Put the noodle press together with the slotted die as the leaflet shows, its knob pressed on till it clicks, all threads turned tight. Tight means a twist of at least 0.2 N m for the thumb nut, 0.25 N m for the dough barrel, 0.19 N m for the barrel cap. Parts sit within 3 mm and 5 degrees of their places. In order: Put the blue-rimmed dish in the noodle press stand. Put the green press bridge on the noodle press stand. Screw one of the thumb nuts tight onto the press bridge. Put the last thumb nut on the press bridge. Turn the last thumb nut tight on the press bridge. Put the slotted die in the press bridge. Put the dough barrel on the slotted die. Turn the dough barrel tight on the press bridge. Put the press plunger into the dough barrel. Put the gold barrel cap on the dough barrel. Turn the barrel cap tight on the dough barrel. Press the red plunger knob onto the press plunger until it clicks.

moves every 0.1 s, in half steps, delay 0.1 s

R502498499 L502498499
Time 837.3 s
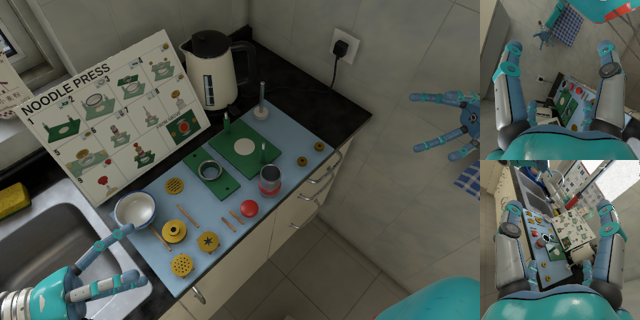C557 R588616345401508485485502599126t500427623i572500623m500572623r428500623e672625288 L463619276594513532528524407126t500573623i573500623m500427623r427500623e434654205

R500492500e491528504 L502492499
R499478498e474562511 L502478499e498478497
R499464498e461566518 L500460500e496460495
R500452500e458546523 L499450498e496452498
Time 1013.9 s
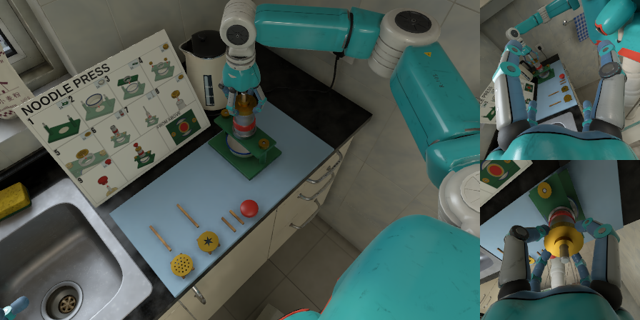C557 R502643386500600500586500449052t500471623i537500623m500536623r472500622e571591368 L438608254580513558559466427126t500573623i573500623m500427623r427500623e424642171

R502496499i473502492m504473491r521502492
Ri473502491m504474491r521502492
Ri472502490m504473490r521502492
Ri472502490m504474491r521502492
Ri472503491m504473491r521503492
Rt500516494i472503491m504473491r521503492
R502496499500508500500t500519492i468502487m504469487r525502489
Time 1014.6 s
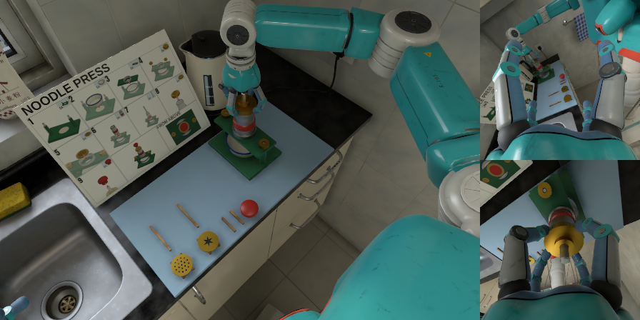C557 R502644386500600500586500449052t500471623i537500623m500536623r472500622e571591368 L438608254580513558559466427126t500573623i573500623m500427623r427500623e424642171

R501498502502540499500t500521491i465502485m504466485r527502487
R500498503503576500500i465502485m504465485r528502487
R501496504503600500500i465502485m504465485r528502487
R502496506501612502500i464502484m504465484r528503487
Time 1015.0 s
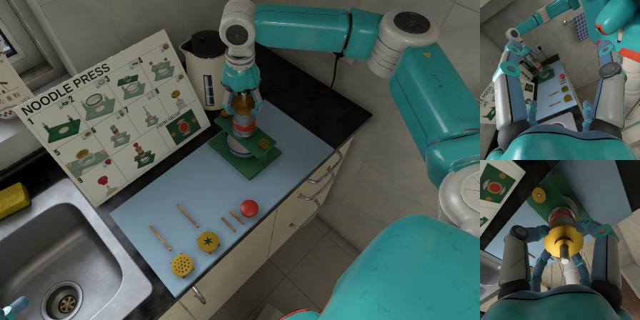C557 R501644386500600500567500426051t500471623i537500623m500536623r472500622e570591368 L438608254580513558559466427126t500573623i573500623m500427623r427500623e424642171

R504498505503618500500i464503484m504465484r528503487e500498500
R504498505503618500500i465503485m504466485r527503487
R505498504503618500500i465503485m504466486r527503488
R507496503503620500500i465503486m504466486r527503488e503498500
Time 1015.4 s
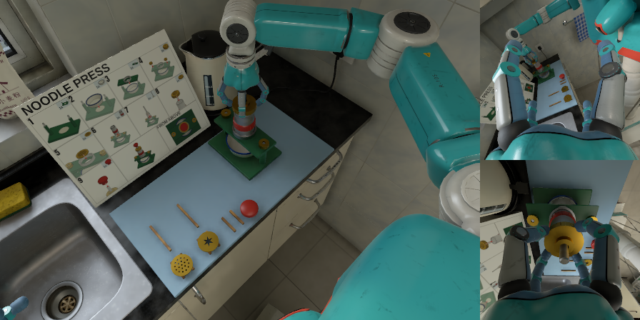C557 R502644387500600500487500401051t500471623i537500623m500536623r472500622e570592368 L438608254580513558559466427126t500573623i573500623m500427623r427500623e424642171

R507498503503620500500i464503484m504466485r527503487
R508498501501618502500i464503484m504466485r527503487
R509498499501618502500i466503486m505466486r527503488e506498501
R509498499502620499500i465503486m505466486r527503488e503494500
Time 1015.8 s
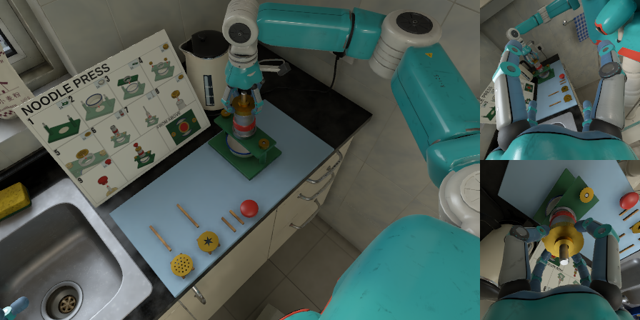C557 R503644388500600500415500448051t500471623i537500623m500536623r472500622e572592369 L438608254580513558559466427126t500573623i573500623m500427623r427500623e424642171

R508498497502620499500i465503486m505466486r527503488e503494500
R506498495503618500500i465503485m505466485r527503487
R506498495503618500500i465503485m505466485r527503487
R505498494501620502500i465503486m505466485r527503488
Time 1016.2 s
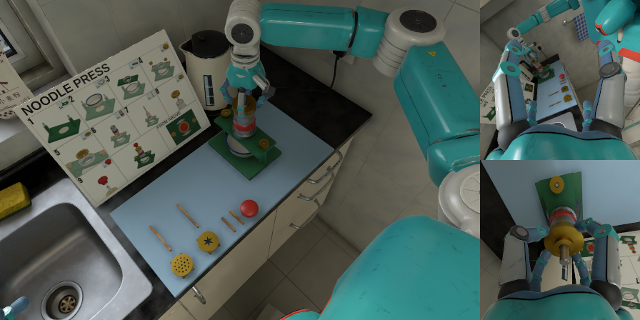C557 R504644387500600500406500534051t500471623i537500623m500536623r472500622e573591369 L438608254580513558559466427126t500573623i573500623m500427623r427500623e424642171

R503498493501620502500i466503486m505466485r527503488
R503498493500618500500i466503485m505466485r527503487e500498500
R501498494500618500500i465503486m505466485r527503488
R498498494503618500500i466503485m505466485r527503487
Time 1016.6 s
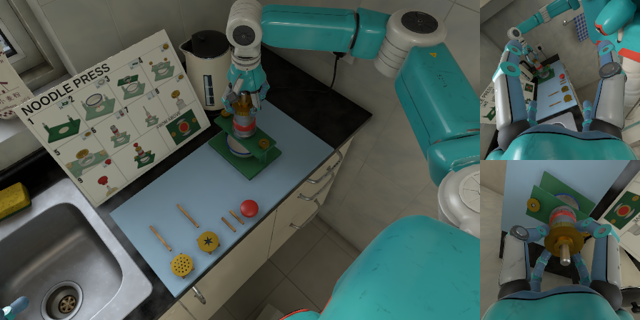C557 R504644386500600500468500595051t500471623i537500623m500536623r472500622e573591369 L438608254580513558559466427126t500573623i573500623m500427623r427500623e424642171

R498498494503620500500i466503486m505465485r527503488
R498498497501618502500i465503486m505466485r526503488e496496501
R498498497501618502500i466503486m505466485r526503488
R496498498501616502500t500515495i475502492m502475492r519502493
